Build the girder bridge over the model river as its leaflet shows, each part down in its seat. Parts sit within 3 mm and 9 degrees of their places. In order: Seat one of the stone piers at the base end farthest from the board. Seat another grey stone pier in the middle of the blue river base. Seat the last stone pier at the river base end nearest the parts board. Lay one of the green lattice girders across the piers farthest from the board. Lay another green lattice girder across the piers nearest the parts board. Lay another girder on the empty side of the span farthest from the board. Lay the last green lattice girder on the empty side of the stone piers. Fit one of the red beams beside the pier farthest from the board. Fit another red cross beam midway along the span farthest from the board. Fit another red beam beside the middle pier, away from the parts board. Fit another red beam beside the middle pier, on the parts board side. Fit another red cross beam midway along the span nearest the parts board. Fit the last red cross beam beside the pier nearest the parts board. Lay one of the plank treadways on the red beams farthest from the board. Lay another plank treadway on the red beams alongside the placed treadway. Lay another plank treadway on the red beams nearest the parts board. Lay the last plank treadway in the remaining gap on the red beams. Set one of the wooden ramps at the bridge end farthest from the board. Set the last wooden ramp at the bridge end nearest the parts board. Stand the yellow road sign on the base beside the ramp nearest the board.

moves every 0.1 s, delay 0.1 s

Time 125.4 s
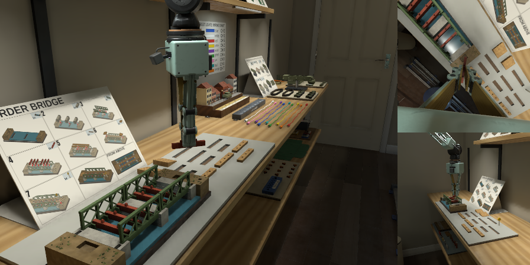C517 R490564444502600501479499598007e589421435

R476521472499508502500
R486525484499506503500
R494527494499510503500
R499526499499517502500
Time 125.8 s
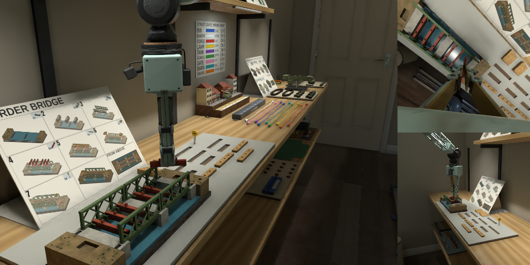C517 R482571433501600501489499599007e583428431

R500521501499524501500
R500513501500528500500
R501505500500525500500
R501503500500519500500
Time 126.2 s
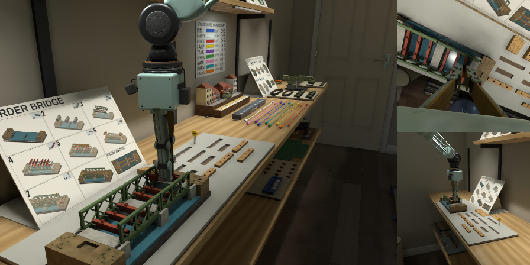C517 R481580433500600500523500597007e580432431

R500502500500512500500
R500501500500507500500
R500500500500504500500
hold
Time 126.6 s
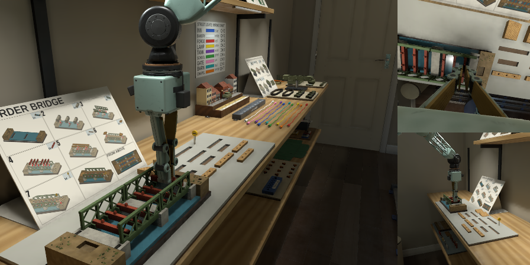C517 R481581433500600500543500590007e580432431

R500501500500501500500
hold
hold
hold
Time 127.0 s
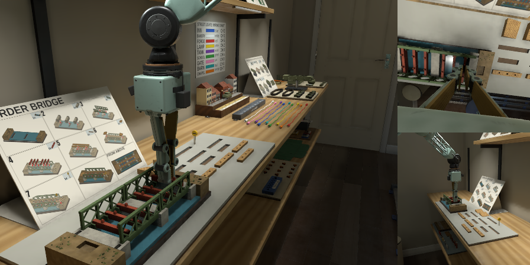C517 R481581433500600500545500589007e580432431

R500501501
R499503501500500501500
R499505501
R500505500
R500505500
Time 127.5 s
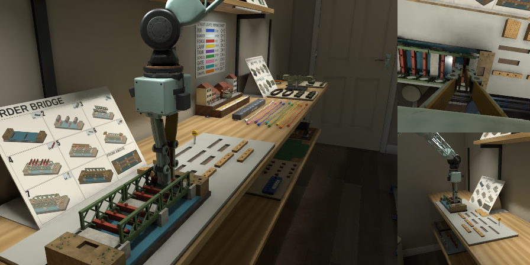C517 R481583433499600500545500590007e580432431

R500506500
R500505500
R500504500
hold
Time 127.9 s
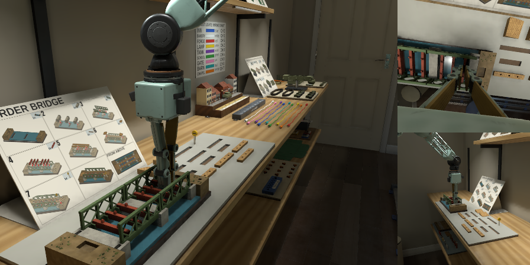C517 R481585433499600500545500590007e579434431

hold
hold
R500500500500500500510
hold
hold
